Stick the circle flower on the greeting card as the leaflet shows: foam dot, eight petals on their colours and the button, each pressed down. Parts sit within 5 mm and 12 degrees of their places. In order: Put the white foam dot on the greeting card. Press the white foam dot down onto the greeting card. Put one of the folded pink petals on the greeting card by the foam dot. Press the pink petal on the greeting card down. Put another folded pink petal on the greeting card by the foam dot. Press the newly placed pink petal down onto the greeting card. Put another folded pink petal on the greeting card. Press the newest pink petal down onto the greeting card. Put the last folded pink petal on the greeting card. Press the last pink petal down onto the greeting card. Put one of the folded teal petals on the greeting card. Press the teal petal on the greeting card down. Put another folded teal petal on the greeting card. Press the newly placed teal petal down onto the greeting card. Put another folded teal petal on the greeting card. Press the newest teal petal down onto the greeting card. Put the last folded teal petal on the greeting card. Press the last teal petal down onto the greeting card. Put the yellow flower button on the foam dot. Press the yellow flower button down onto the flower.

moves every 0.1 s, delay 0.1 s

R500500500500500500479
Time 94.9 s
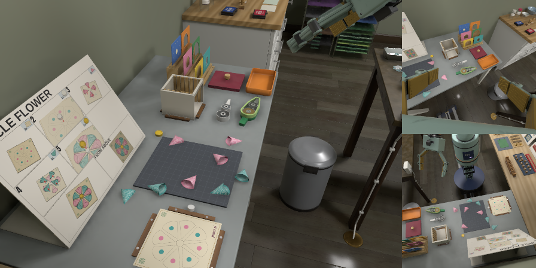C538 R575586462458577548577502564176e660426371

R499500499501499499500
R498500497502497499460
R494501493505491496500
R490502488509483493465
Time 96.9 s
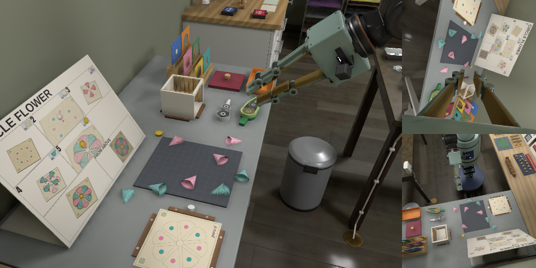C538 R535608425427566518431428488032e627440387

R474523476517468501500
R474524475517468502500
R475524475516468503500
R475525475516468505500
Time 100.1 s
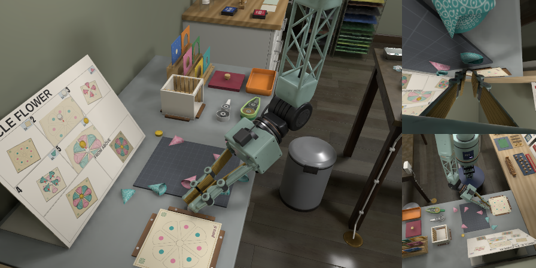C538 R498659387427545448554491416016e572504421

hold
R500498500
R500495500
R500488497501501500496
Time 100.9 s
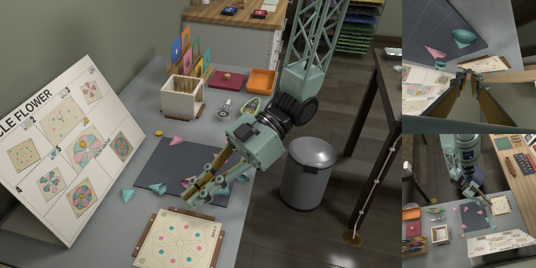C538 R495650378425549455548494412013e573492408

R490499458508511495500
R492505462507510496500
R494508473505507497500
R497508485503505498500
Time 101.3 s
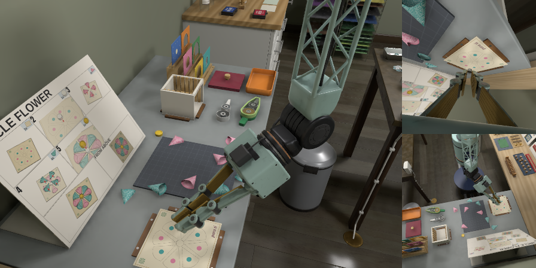C538 R492651363423557471535500406013e567485384

R499506494
hold
hold
hold
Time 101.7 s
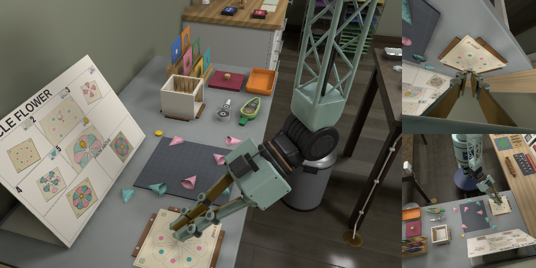C538 R492653361423558473533500406013e565486381

R499506500
R499511500
R499513500
R500510500500500500500
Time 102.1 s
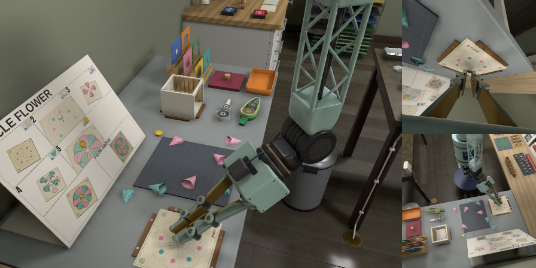C538 R491656361423558473533500406013e563490382

R500506500
R500503500500500500514
hold
hold
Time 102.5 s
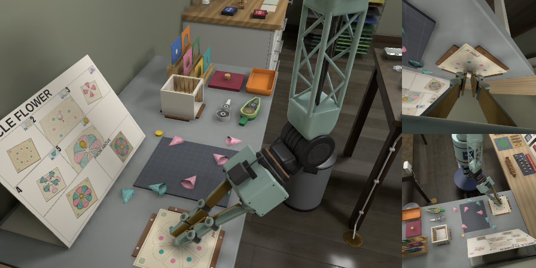C538 R491658361423558473533500406021e562491382

hold
R500499500
R500495500
R499492500
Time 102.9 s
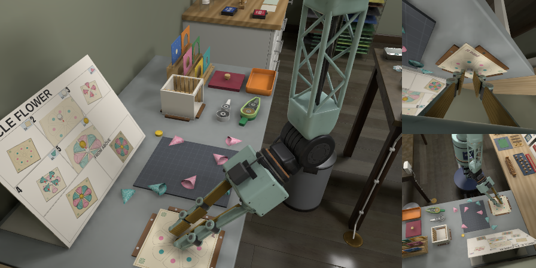C538 R491657361423558473533500406027e562490382

R499493504
R498495508
R497498512
R497502511
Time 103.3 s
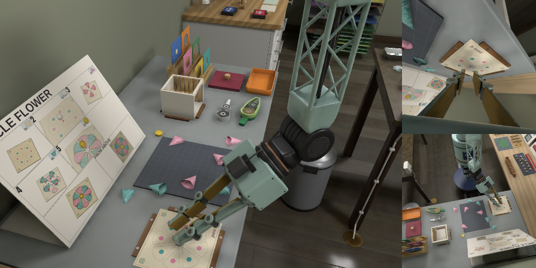C538 R490655364423558473533500406027e565488384

R497505507
R499505502
R500505500
R501505500
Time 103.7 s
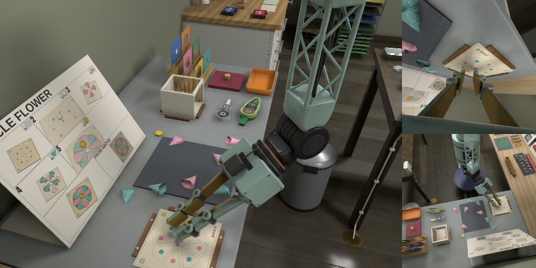C538 R490657366423558473533500406027e564490386

hold
hold
R500499500
R500494500
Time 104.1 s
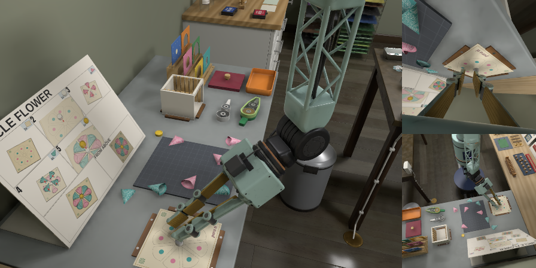C538 R490657366423557473533500406028e564491386

R502486503500502499500
R505480508500505499522
R510481518501511500500
R515487529501518500500
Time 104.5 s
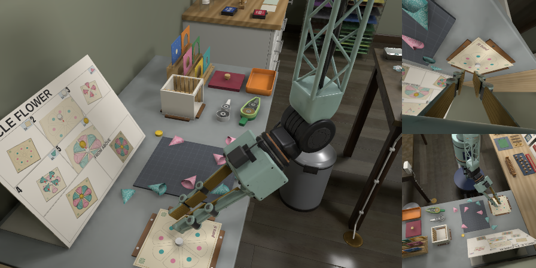C538 R492650370421558479525500403033e569483384

R519493539500524500500
R522497545500528500500
R524500547501530500500
R524501547502531499500
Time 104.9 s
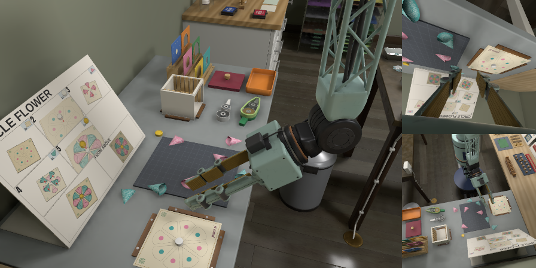C538 R501648388419558508489498401049e570480381

R523501547502531499500
R522500547503532499500
R522500547503532499500
R522500545503531499500
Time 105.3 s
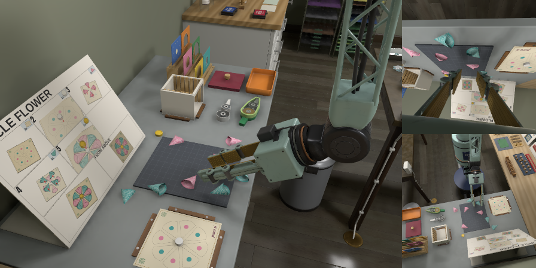C538 R511648408430559540449498414049e569480375

R520501543503529499500
R516501535502525498500
R511500523502518498500
R506500512502511499500
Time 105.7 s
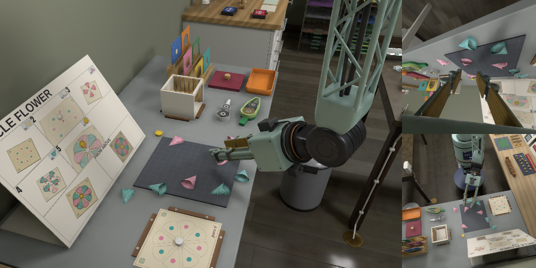C538 R518648424447559560424498435049e568480371

R503501504502506499500
hold
hold
R499500500
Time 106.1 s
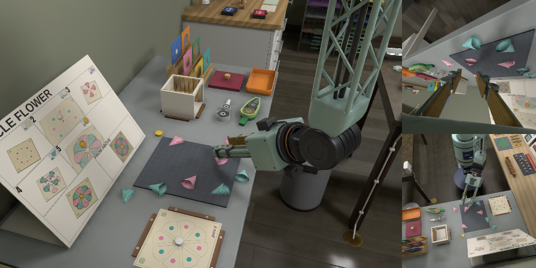C538 R519648425450559564421500438049e567480370

hold
hold
R499508501
R498516503
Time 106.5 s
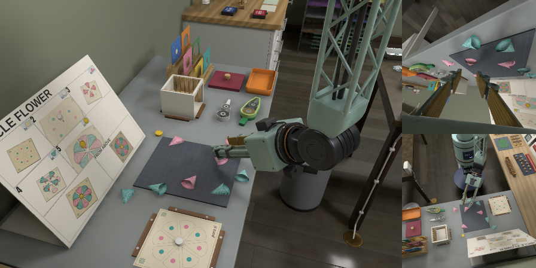C538 R519648425450559564421500439049e567481369

R497521504
R499519502
R500513501
R500507500
